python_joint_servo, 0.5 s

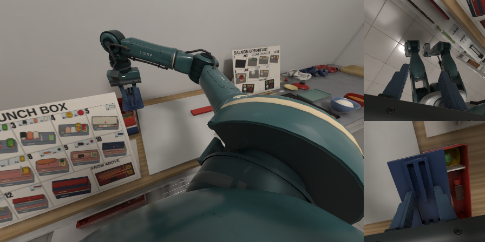R joints 93 47 -79 80 -90 103 -116, 530 -302 161, 0 1 -100, 53 85 1, 33. L joints 122 77 -92 132 -54 94 -126, 282 234 221, -4 -27 -96, -12 -95 28, 50. Torso joints 357. Base. Head -53 42. Camera 79 -67 442, 45 -59 -67, -80 -60 0
right.servo_j([1.627, 0.827, -1.376, 1.389, -1.566, 1.805, -2.017])
right.gripper.move(0.033)
left.servo_j([2.132, 1.339, -1.608, 2.306, -0.949, 1.633, -2.204])
left.gripper.move(0.050)
torso.move(0.357)
base.move(0.000, 0.000, 0.000)
head.move(-0.927, 0.733)

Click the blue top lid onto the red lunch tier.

right.servo_j([1.622, 0.693, -1.400, 1.265, -1.586, 1.815, -2.008])
right.gripper.move(0.000)
left.servo_j([2.132, 1.339, -1.608, 2.308, -0.948, 1.632, -2.202])
